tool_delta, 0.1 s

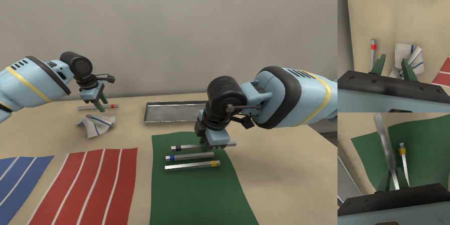R 124 354 211, -1 100 1, 10 1 -99, 21. L -318 350 424, -1 99 13, 9 13 -99, 45. Base. Head 0 43. Camera 1286, 0 68 73, 100 0 0

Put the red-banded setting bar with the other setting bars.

R479503509500500500479 L464467506504499500500 E500501
